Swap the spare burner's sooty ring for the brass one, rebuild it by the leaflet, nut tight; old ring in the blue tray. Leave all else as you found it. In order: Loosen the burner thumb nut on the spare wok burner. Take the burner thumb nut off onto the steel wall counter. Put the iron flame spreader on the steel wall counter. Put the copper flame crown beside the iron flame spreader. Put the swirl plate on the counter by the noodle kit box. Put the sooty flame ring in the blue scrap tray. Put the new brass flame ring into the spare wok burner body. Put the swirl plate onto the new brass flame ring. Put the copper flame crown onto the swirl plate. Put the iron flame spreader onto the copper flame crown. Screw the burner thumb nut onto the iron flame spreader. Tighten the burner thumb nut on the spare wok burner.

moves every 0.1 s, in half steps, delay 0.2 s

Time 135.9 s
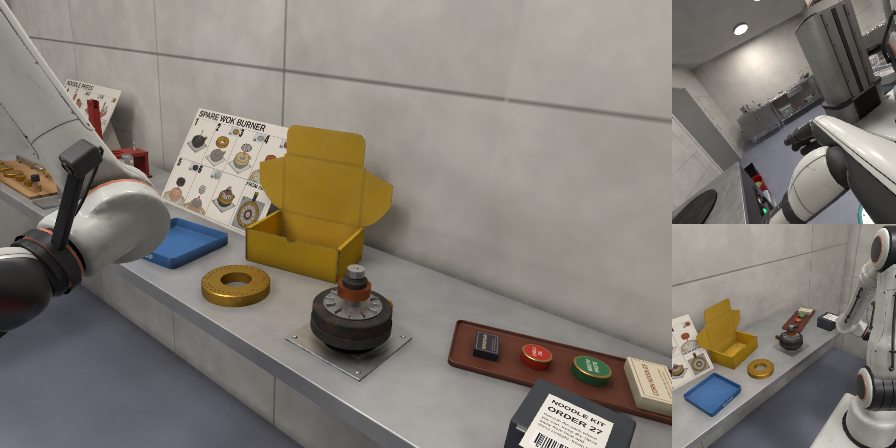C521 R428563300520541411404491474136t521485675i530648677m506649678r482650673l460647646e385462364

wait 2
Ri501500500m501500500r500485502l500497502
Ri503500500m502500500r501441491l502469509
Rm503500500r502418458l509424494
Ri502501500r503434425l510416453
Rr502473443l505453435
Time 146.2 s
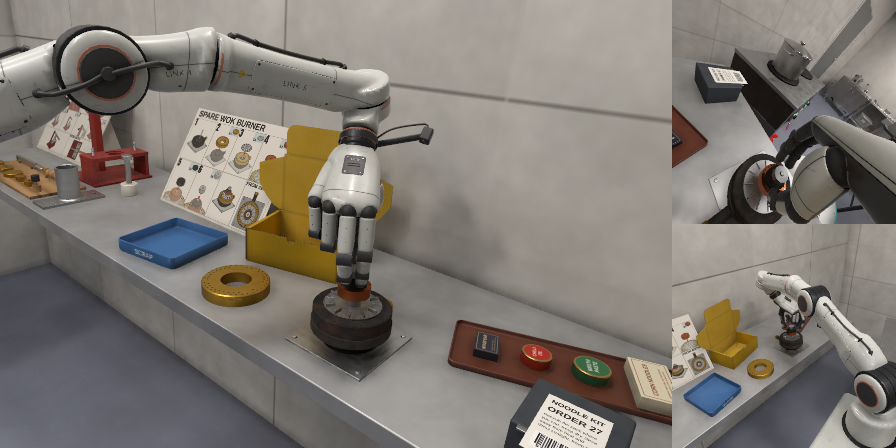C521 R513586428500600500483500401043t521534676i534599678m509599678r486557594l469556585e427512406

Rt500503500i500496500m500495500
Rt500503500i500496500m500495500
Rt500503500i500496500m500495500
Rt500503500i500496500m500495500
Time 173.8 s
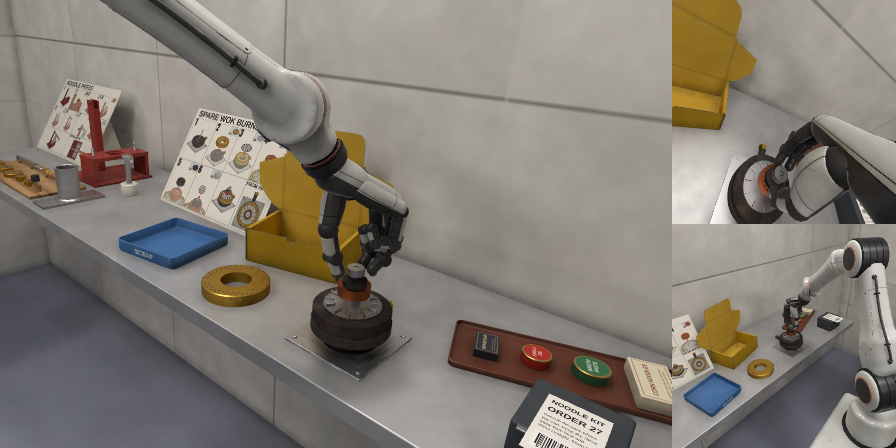C521 R512584427499600501587500549037t521537676i534595678m508596678r486557594l470556585e401470376

R497496501498530499500
R497498501498530499500
R497498501498530499500
R497498501498528499500
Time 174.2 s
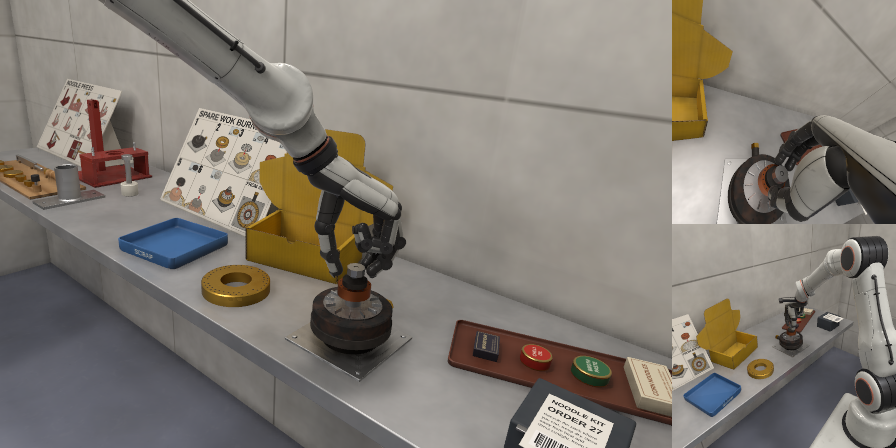C521 R512585428499600501596501528037t521537676i534595678m508596678r486557594l470556585e399469378

R498498499498528499500
R500498500500536500500
R499498502500550500500
R499498502498560499500
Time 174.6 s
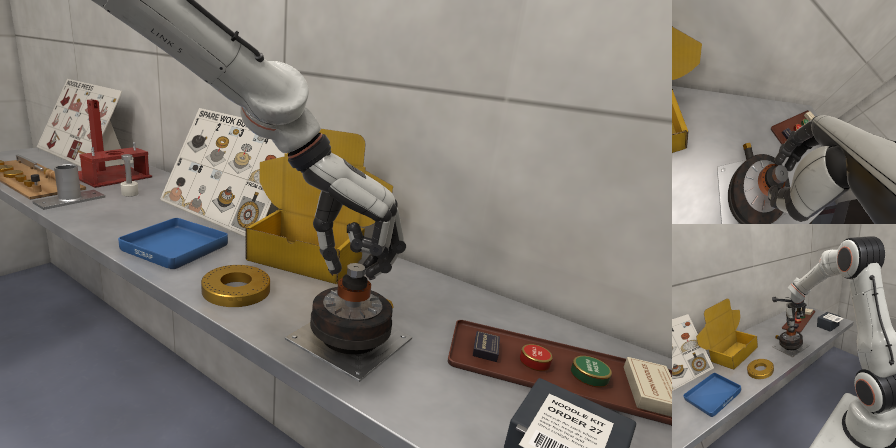C521 R512585428499600501600501505037t521537676i534595678m508596678r486557594l470556585e398469381

R500498500497568501500
R500498500497578501500
R499500502497586501500
R501500503497586501500
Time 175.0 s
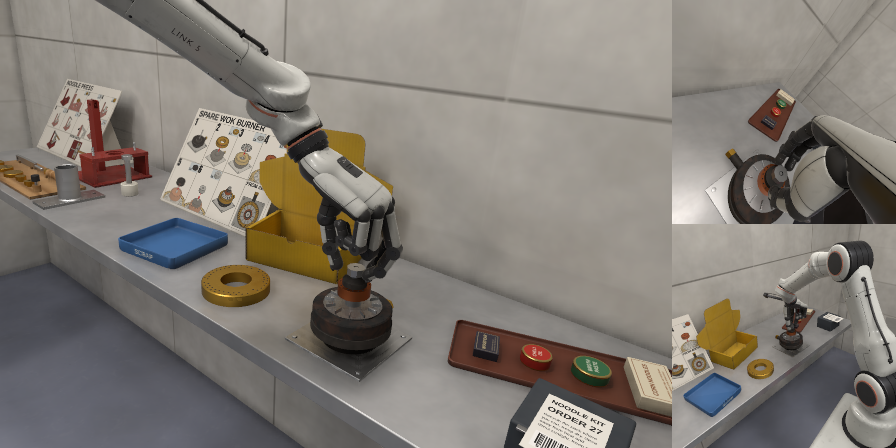C521 R513584428500600501587501451037t521537676i534595678m508596678r486557594l470556585e402474389

R502502501499586502500
R500502500498582503500
R500502500498576503500
R500502500499574502500
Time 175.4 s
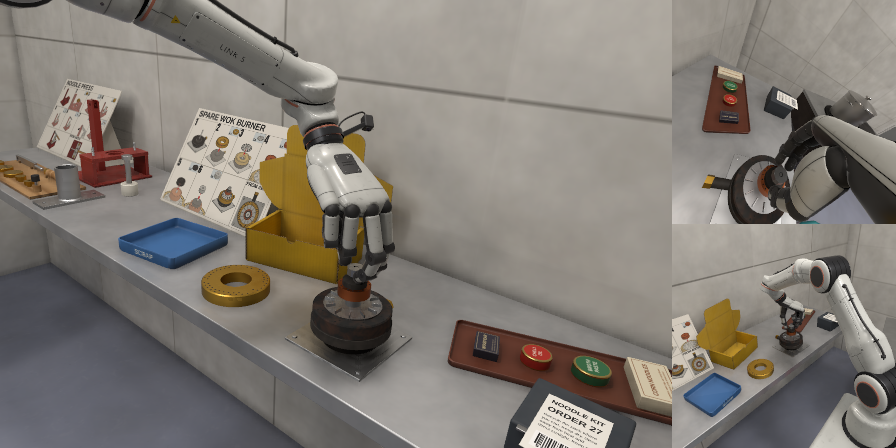C521 R513584428501600501540500408037t521537676i534595678m508596678r486557594l470556585e413488400

R498502499499568502500
R498502499501558503500
R498504499501538503500
R498504499501516503500
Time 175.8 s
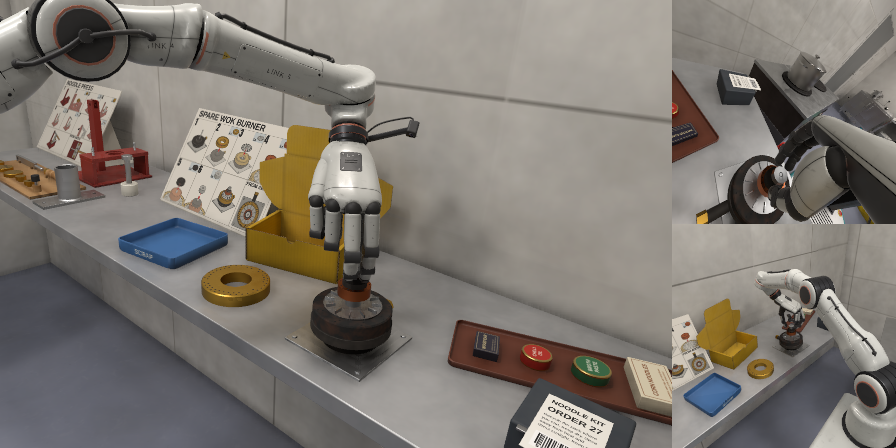C521 R513584428501600500495500400037t521537676i534595678m508596678r486557594l470556585e422502405

hold
hold
Ri500499500m501499500
Rt500504500i500495500m501495500
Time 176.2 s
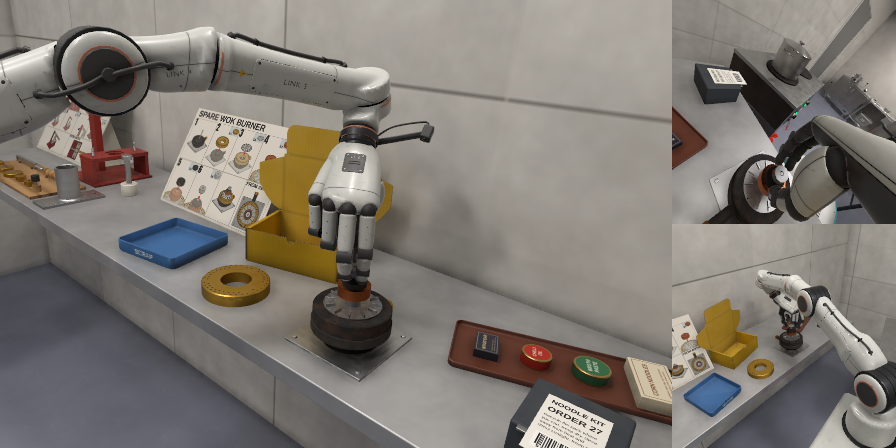C521 R514585429500600500482500402037t521537676i534595678m508596678r486557594l470556585e427512407

Rm500495500
Rt500504500i500495500m500495500
Rt500504500i500495500m500495500
Ri499500500m500495500
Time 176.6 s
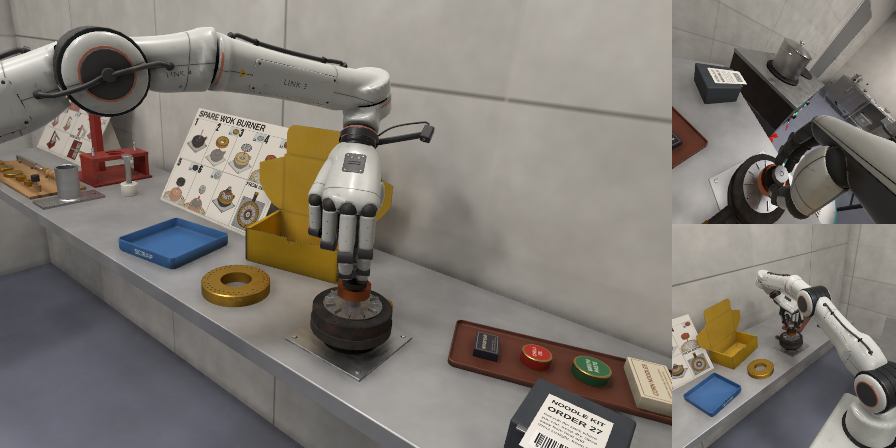C521 R514585428500600500483500402028t521541676i534591678m509590678r486557594l470556585e427512407

Rt500504500i500501500m500501500
Rt500504500
Rt500504499i500496499m500495498r500501499l500500499
Rt501510497i499491498m499490497r500500496l500500496
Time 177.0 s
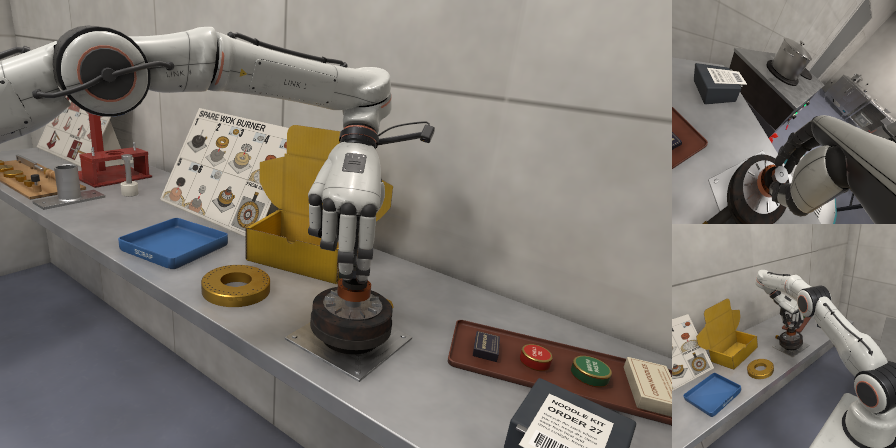C521 R514585428500600500483500402024t522544677i534591678m509590678r486557594l470556585e427512406

R497498498500498500500t501511497m499490497r500500496l501500496
R498496499500482500500t501513496i498492498m499491497r500500496l501501496
R497496501500462500500t501515495i498492497m500491496r500500496l501501496
R496496500500444500500t501517494i498491497m500490496r500500496
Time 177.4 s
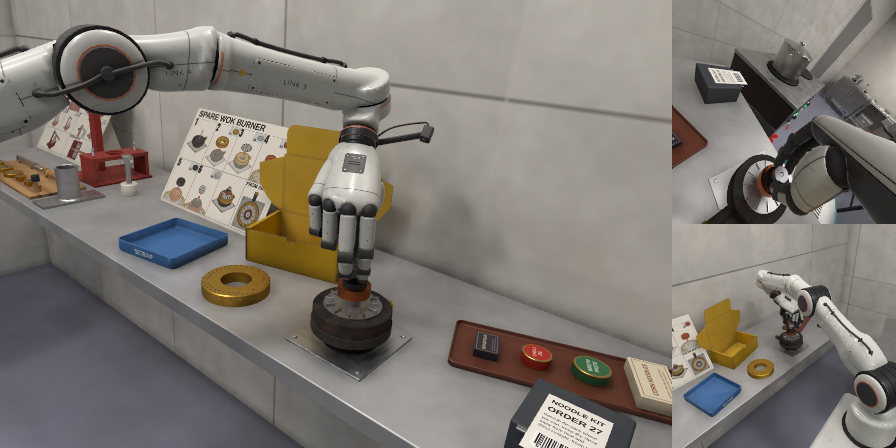C521 R514585428500600500488500401020t522546676i534588678m508587678r486557590l470556581e426510406

R496494500501434498500t500517495r500501496l500501497
R496494500501430498500r500501496l500501497
R494494499501422498500r500501496l500501497
R494492499499418497500
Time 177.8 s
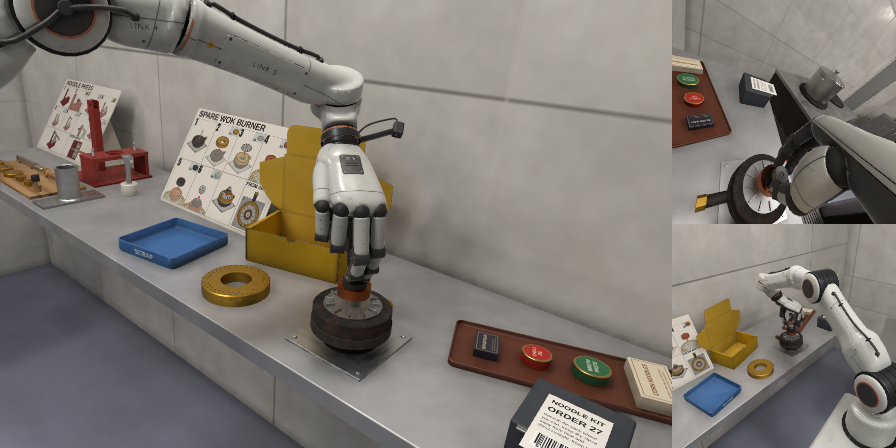C521 R513585428499600500528500404020t523546676i533588678m508587678r486557585l470558577e418495403

R494492499500414496500r499501497l500501497
R494492499501412498500
R495492497501414498500t498516495r499502498
R495492497502424497500
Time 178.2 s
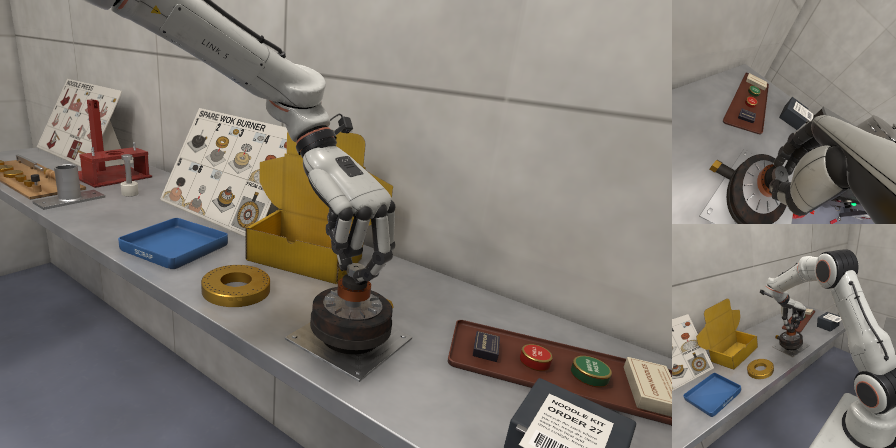C521 R513585428499600499585500447019t523547676i533588678m508587678r486558580l469559573e403476391

R495492497502434497500
R495492497503440499500t498515495r500502499
R497492498503448499500
R497492498501460498500
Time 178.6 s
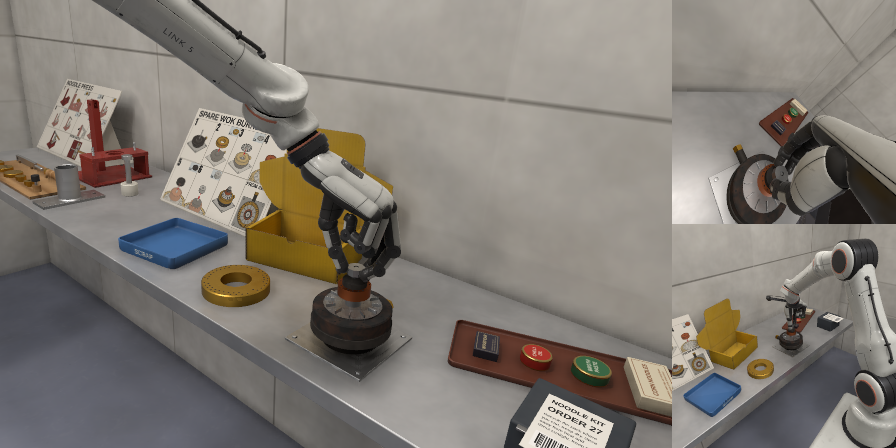C521 R513585428500600499600500491019t522547676i533589678m508588678r486559580l469559572e399471384

R497492498501468498500
R497492498503470499500
R497492498502470501500
R497492498500470500500
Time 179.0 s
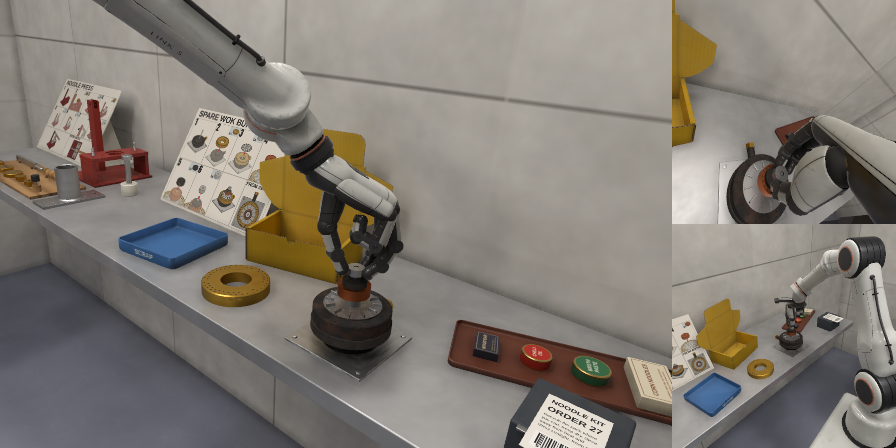C521 R513585427500600499598500521020t522547676i533589678m508588678r486561579l469559572e398469380

R497492498500470500500
R498492496502470501500
R498492496502468501500
R498492496502468501500
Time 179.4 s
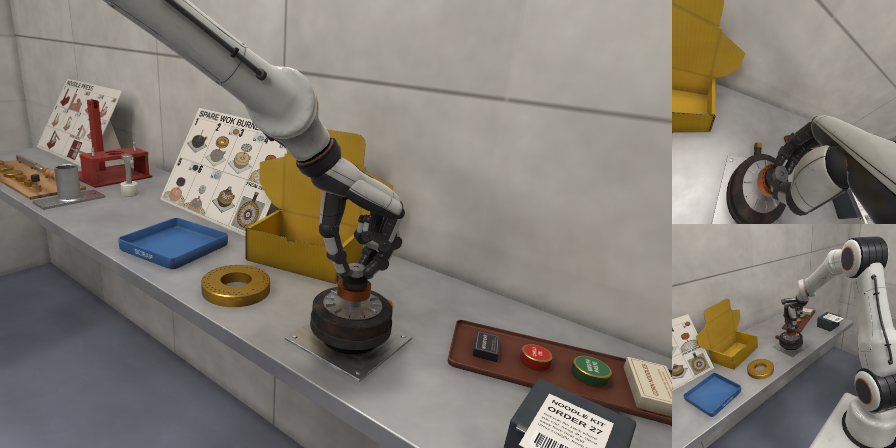C521 R513585427500600499590501543020t522548676i533589678m508588678r486561579l469559572e399469378

R497494498502468501500
R497494498502468501500
R497494498502468501500
R498494496502460501500
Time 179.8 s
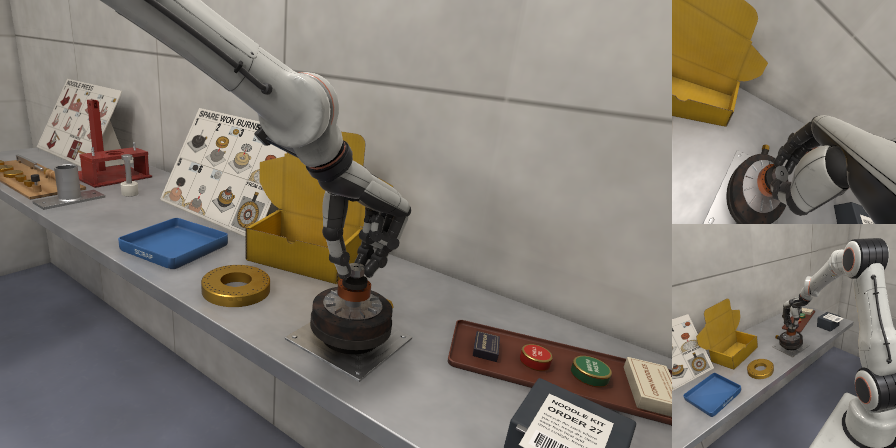C521 R513585427500600499577501563020t522548676i533589678m508588678r486561579l469559572e402471376

R499494497502448501500t498514496
R498494499500440500500
R499494497500434500500
R499494497501424503500
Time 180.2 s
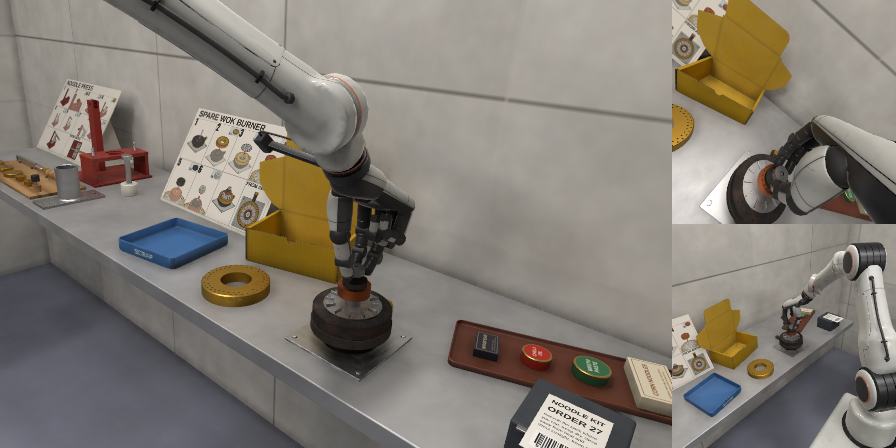C521 R513585427501600499547500588020t521547676i533588678m508588678r486561579l469559572e410475374

R499496497501416503500
R501496498501418503500
R500496500500422504500
R500496500498426503500
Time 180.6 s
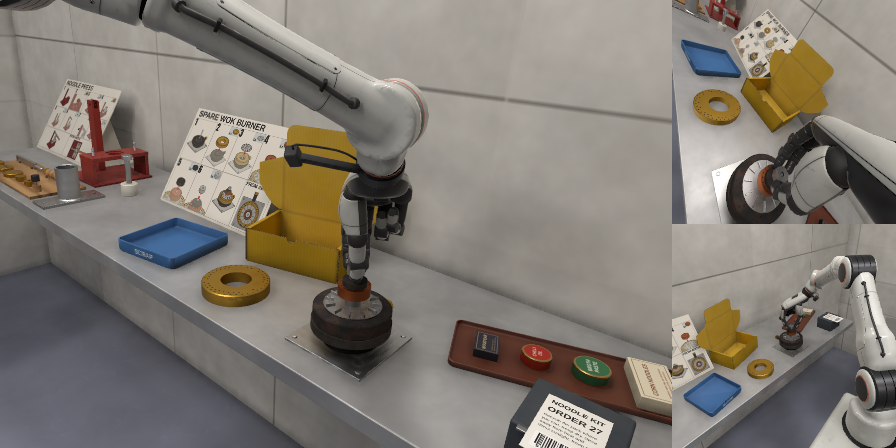C521 R513585427502600500496500600020t521546676i533588678m508587678r486561579l469559572e420484375

R498496499498434503500
R498498499498446503500
R498498499500470504500
R498498499499490502500
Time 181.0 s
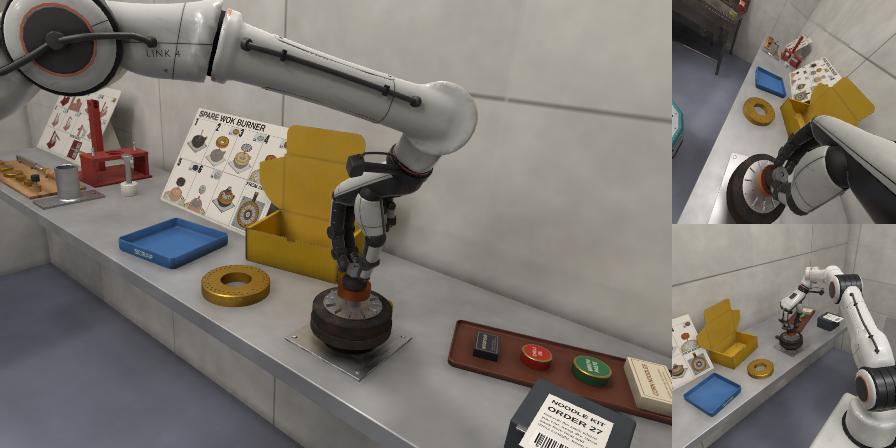C521 R514585427501600500446500584020t521546676i533587678m508587678r486561579l469559572e434503379

hold
R496496500499500502500
hold
Rt498510497i499495499m500493498
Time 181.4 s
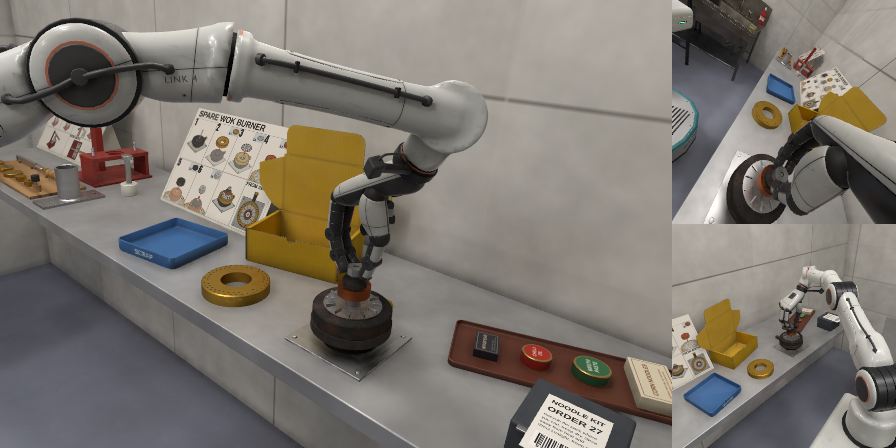C521 R514585427501600500439500579020t521546676i533587678m508587678r486561579l469559572e437511381

hold
Rm500493497
Rt499511497
hold
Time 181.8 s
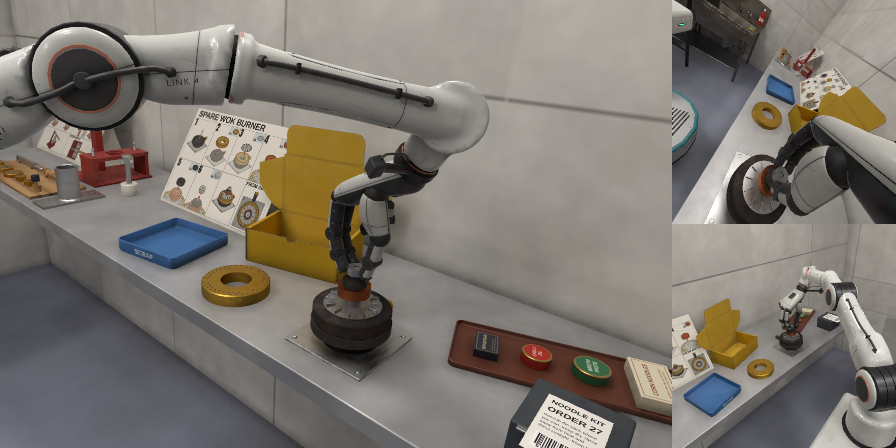C521 R514585428500600500439500579020t520545676i533587678m508587678r486561579l469559572e437511381

hold
R498496499500506500500t500506498i500497499m500497499
R497496498500514500500t499500500i500499500m500499500
R497496498501530498500t500499500i500501500m500501500
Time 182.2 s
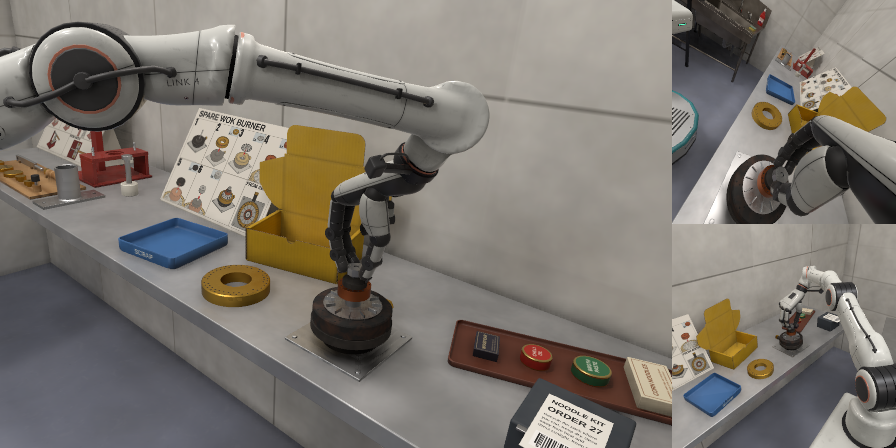C521 R514585428500600500440500580020t520545676i533587678m508587678r486561579l469559572e437511381

R497496498501548498500t500499500i500502500m500501500
R497496498501562498500t501498500i500503500m500502500
R497494498501572498500t501498500i499503500m500502500
R495494497502578497500t501494500i500506500m500507499r500498505l500498505
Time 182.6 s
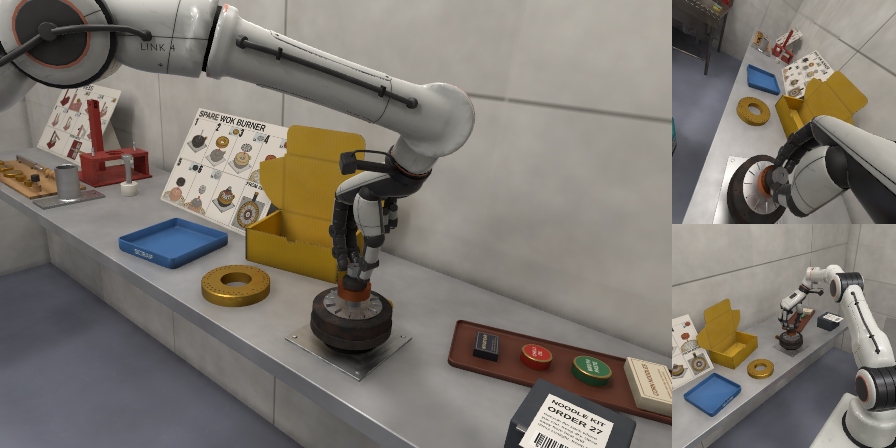C521 R513585428499600499470500595026t520543676i534590678m508590679r486561579l469559572e430497377

R495494497502582497500t501496500l500498504
R494494499502582497500m500503500r500498510l501498508
R494494499501576494500l501499505
R494496499500570496500r500499506l500500504
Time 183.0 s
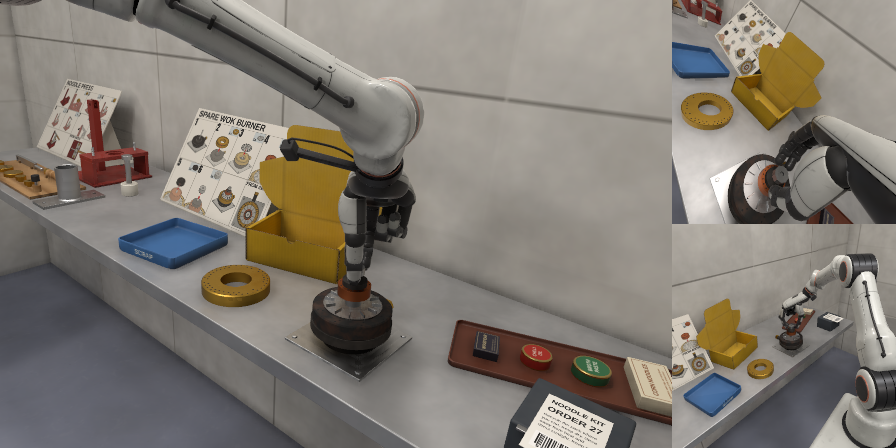C521 R513584427498600499522501597036t521538676i534595678m508596678r486559584l469557576e419483375

R496496500500564496500r500500503l500500502
R497496501500552496500r500500503l501500502
R495496501499540497500r500500502l501500502
R496496500499532497500l501500502
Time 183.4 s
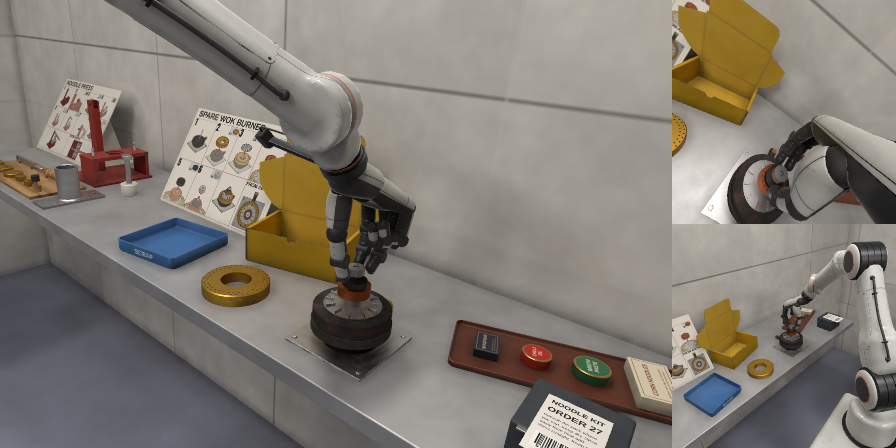C521 R513584427499600501571500571036t521538676i534595678m508596678r486558592l469556582e405472375

R497496501499530497500l500499502
R497498501498530499500
R496498502498530499500
R496498502498530499500
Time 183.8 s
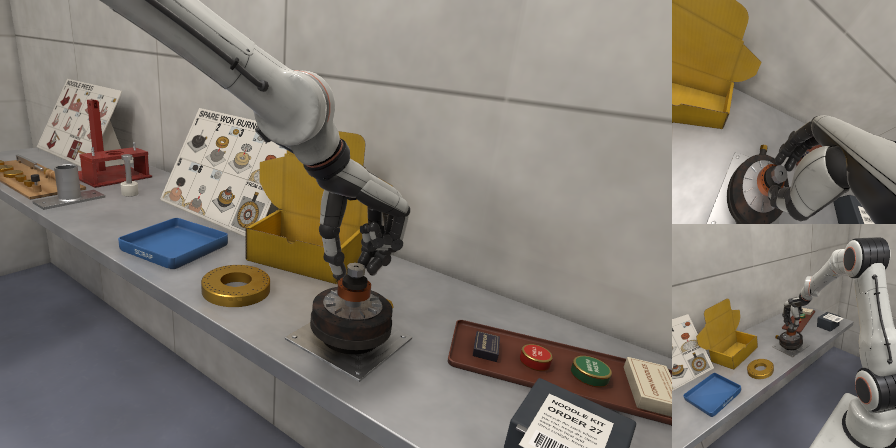C521 R512584427499600501584500554036t521538676i534595678m508595678r486557594l470555585e401470376

R496496502498530499500
R497496501498530499500
R497498501498530499500
R497498501498530499500
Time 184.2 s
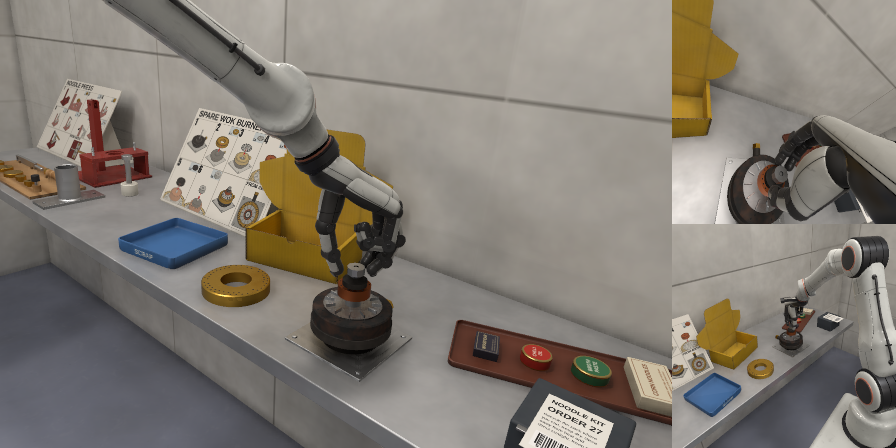C521 R512584427499600501595500533036t521538676i534595678m508595678r486557594l469555585e399469378

R497498501500530500500
R498498499500528500500
R497500501497536501500
R499500502497550501500
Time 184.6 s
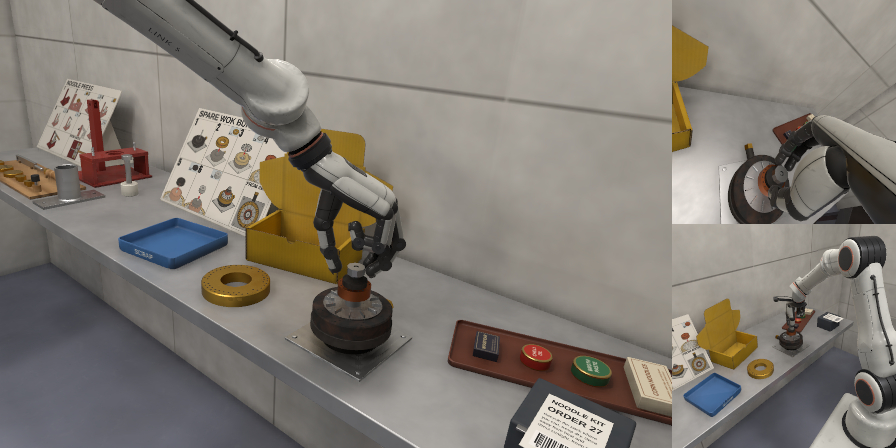C521 R512584428499600501600500508036t521538676i534595678m508595678r486557594l469555585e398469381

R499498502498562499500
R500498500498570499500
R502498501497578501500
R502502501497584501500
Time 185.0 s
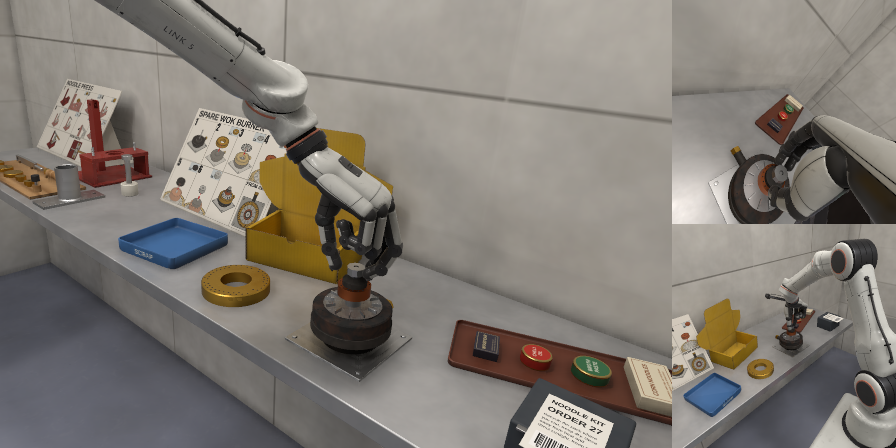C521 R512584428500600501595501470036t521538676i534596678m508595678r486557594l469555585e399471385

R499502502497586501500
R499502502498586503500
R499502502498582503500
R500504500498576503500
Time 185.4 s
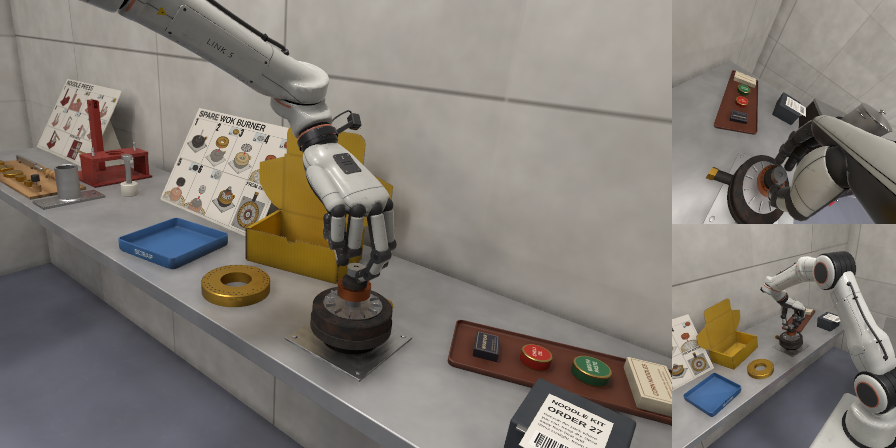C521 R513584428501600501552500415036t521538676i534596678m508595678r486557594l469555585e410484398

R500502500499572502500
R498502499501566503500
R498504499501558503500
R498504499501538503500
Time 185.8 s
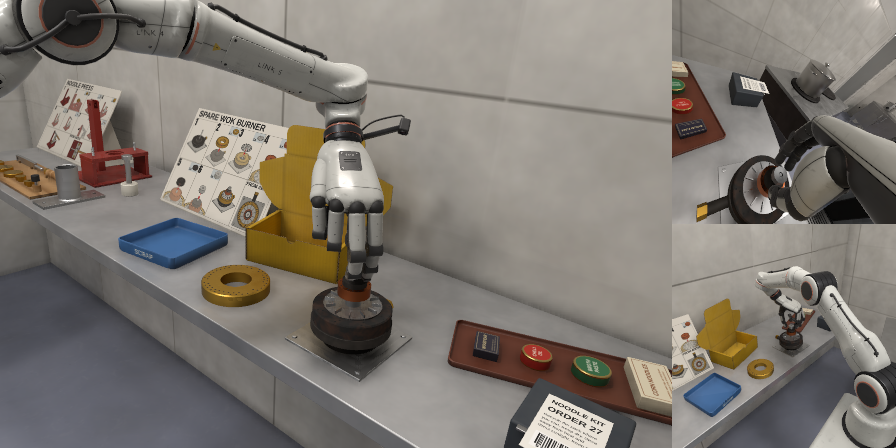C521 R513584428501600500505500400036t521538676i534596678m508595678r486557594l469555585e419498404

hold
hold
hold
hold
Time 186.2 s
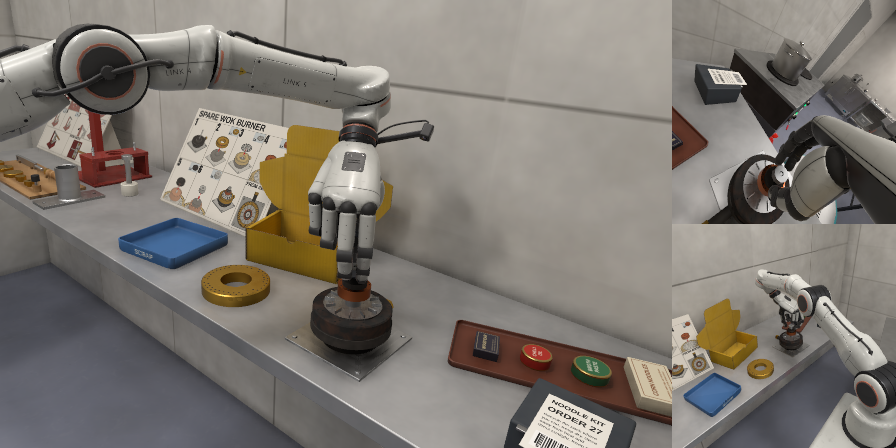C521 R513584429500600500483500401036t521538676i534596678m508595678r486557594l469555585e427512407

hold
hold
R498500499
hold
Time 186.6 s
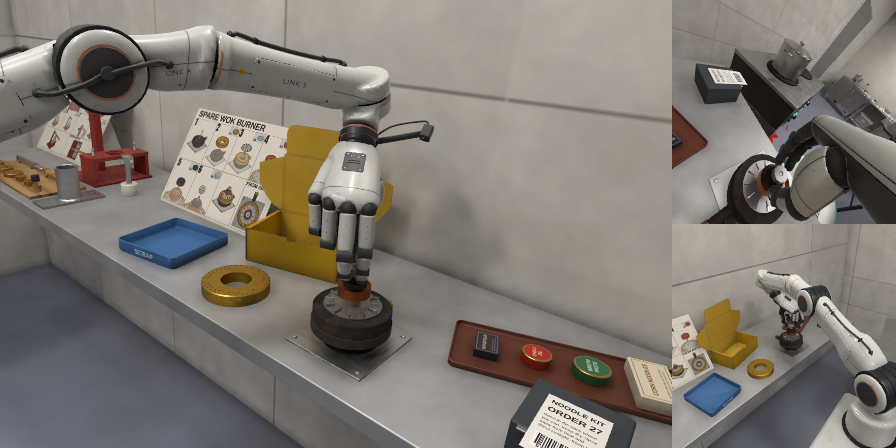C521 R513585429500600500483500401036t521538676i534596678m508595678r486557594l469555585e427512407

hold
hold
Rt500504500i500495500m500495500
hold
